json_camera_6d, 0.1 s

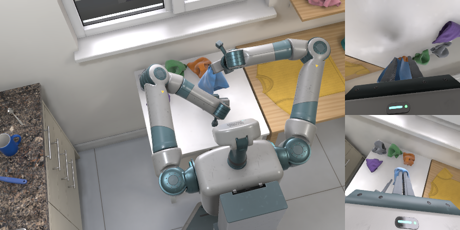R 202 -223 1795, -19 0 98, 89 -42 17, 4. L 189 -90 1962, -10 -26 96, -99 5 -9, 38. Base. Camera 2536, -8 -52 -85
{"right": {"position": [0.202, -0.223, 1.795], "rotation": [-0.413, -0.907, -0.081, 0.891, -0.421, 0.172], "gripper": 0.004}, "left": {"position": [0.189, -0.090, 1.962], "rotation": [0.023, 0.963, 0.268, -0.995, 0.049, -0.090], "gripper": 0.038}, "base": [0.000, 0.000, 0.000]}

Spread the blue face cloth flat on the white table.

{"right": {"position": [0.202, -0.223, 1.795], "rotation": [-0.412, -0.907, -0.081, 0.891, -0.420, 0.171], "gripper": 0.004}, "left": {"position": [0.189, -0.090, 1.962], "rotation": [0.024, 0.963, 0.268, -0.995, 0.049, -0.089], "gripper": 0.036}, "base": [0.000, 0.000, 0.000]}
